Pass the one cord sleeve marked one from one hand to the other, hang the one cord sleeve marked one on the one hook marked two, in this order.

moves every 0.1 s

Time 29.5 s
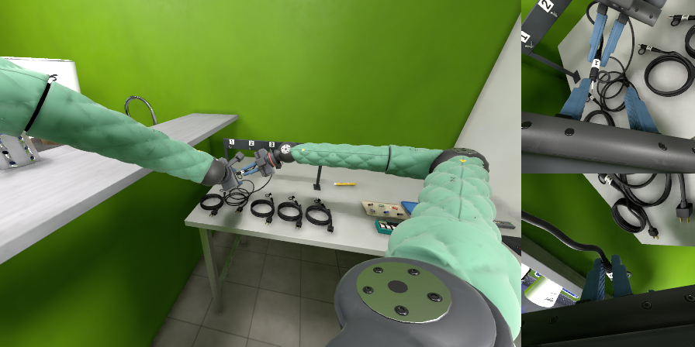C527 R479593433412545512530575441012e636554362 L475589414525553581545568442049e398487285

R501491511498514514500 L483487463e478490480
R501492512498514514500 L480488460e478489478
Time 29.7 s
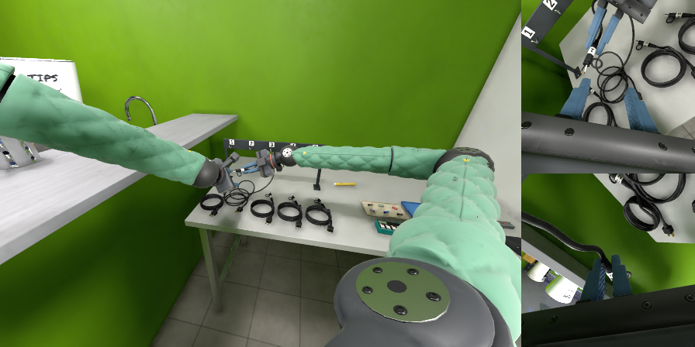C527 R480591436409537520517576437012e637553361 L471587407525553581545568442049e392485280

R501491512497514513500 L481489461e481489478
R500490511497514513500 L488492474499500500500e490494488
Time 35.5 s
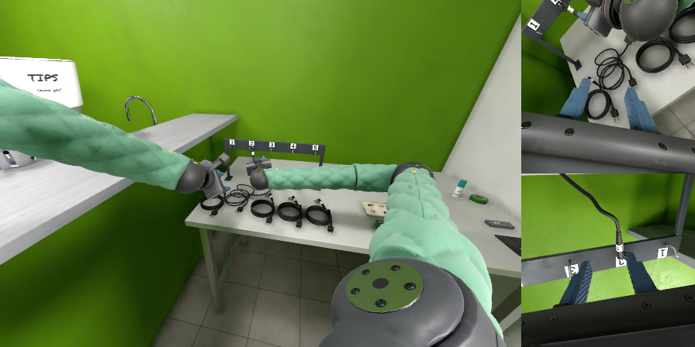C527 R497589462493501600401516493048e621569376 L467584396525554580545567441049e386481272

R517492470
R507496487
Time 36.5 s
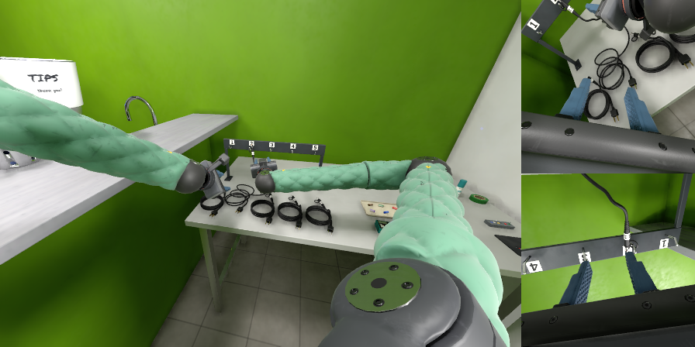C527 R501587455494501600401516494048e626565372 L466584397525554580545567441049e386481272

R500498499
hold
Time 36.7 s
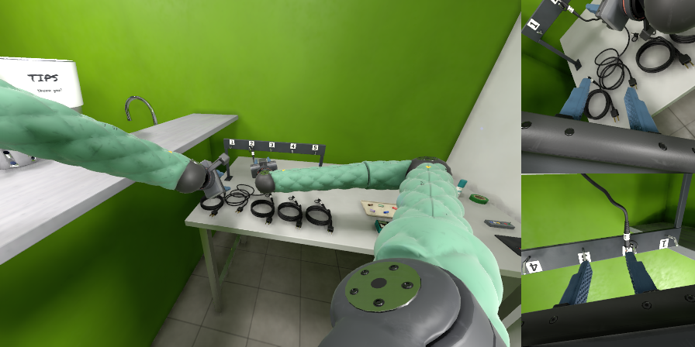C527 R501587455494501600401516494048e626565372 L467584397525554580545567441049e386481272

hold
hold
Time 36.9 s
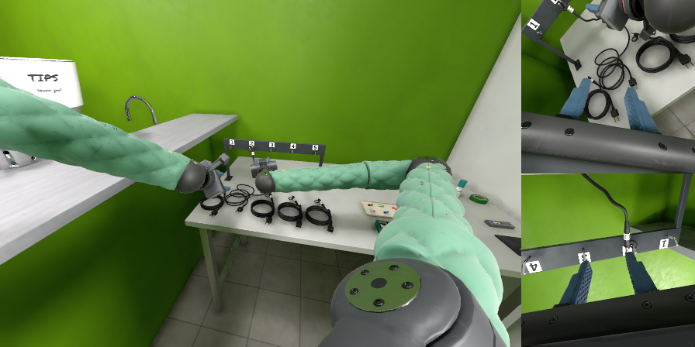C527 R501587455494501600401516494048e626564372 L467584397525554580545567441049e386481272

hold
hold
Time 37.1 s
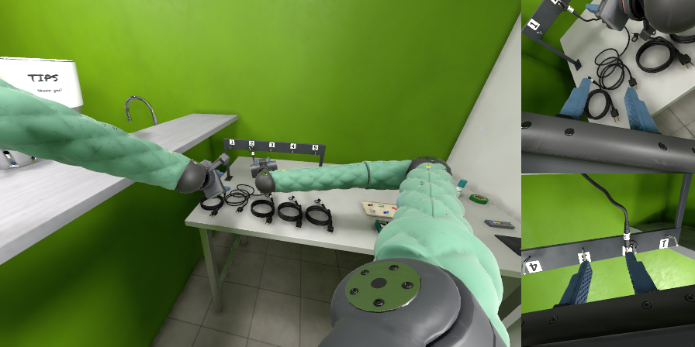C527 R501587455494501600401516494048e626564372 L467584397525554580545567441049e386481272

hold
hold
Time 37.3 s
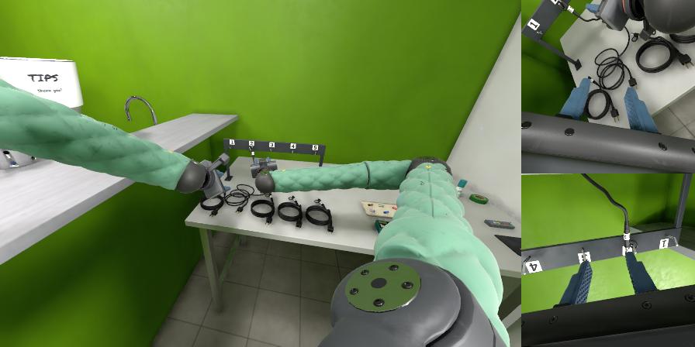C527 R501587455494501600401516494048e626564372 L467584397525554580545567441049e386481272

done
